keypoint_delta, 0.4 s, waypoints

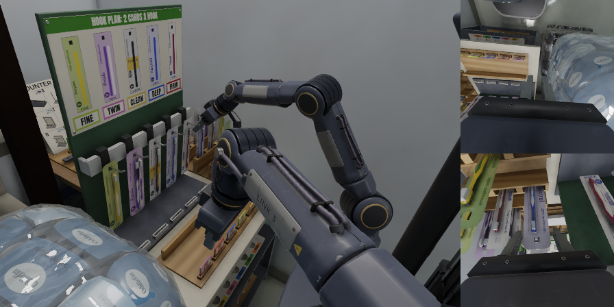R -73 510 990, -56 77 32, -50 0 -87, 64. L 1 438 379, -18 98 10, -50 0 -86, 17. Base. Camera 721, 4 54 84, 100 -8 0

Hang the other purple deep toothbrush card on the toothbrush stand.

R498501501493502483511501515 L500500499 B499500500
